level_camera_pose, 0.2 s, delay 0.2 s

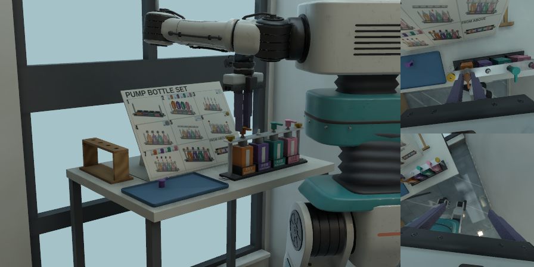R 575 44 1565, 0 100 0, 99 0 12, 128. L 132 310 1564, 0 100 0, 78 0 63, 22. Base. Camera 465, 0 21 98, 100 0 0
R644511641500600500599500512128 L533577641500600500578500563022 B500500500

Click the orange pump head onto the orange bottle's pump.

L533578641500600500578500563035
